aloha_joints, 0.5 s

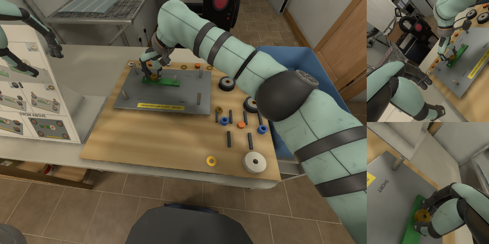R joints 103 9 -54 48 104 -77 2, 603 177 59, 0 -1 -100, 27 96 -1, 20, tips 12 22 105, 19 55 105, 3 55 105. L joints 106 115 -51 131 134 -92 66, 418 299 243, 0 0 -100, -98 17 0, 42, tips 12 -12 104, 17 -66 105, 3 -67 105. Torso joints 126. Base. Head 7 42. Camera 223 13 393, 51 9 -85, 12 -99 -3
[1.850, 2.000, -0.890, 2.279, 2.337, -1.611, 1.161, 0.52, 0.012, -0.012, 0.104, 0.017, -0.066, 0.105, 0.003, -0.067, 0.105, 1.804, 0.149, -0.939, 0.830, 1.818, -1.345, 0.043, 0.25, 0.012, 0.022, 0.105, 0.019, 0.055, 0.105, 0.003, 0.055, 0.105, 0.126, 0.000, 0.000, 0.000, 0.127, 0.730]

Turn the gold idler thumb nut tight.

[1.847, 2.000, -0.893, 2.281, 2.332, -1.607, 1.160, 0.53, 0.012, -0.012, 0.104, 0.017, -0.066, 0.105, 0.003, -0.067, 0.105, 1.946, 0.163, -1.274, 1.061, 1.464, -1.495, 1.537, 0.06, 0.014, 0.038, 0.100, 0.018, 0.044, 0.102, 0.003, 0.049, 0.103, 0.127, 0.000, 0.000, 0.000, 0.127, 0.730]
